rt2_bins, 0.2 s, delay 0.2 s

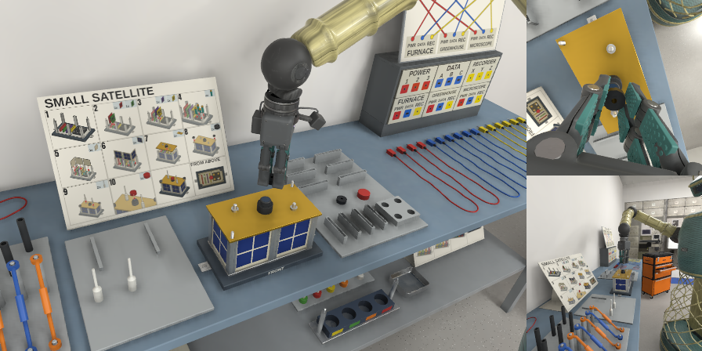R 687 -50 1016, 0 0 -100, -40 92 0, 23. Camera 333 580 1518, 42 -70 -57, -82 -56 9

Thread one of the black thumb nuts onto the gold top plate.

0 130 151 128 127 127 156 255
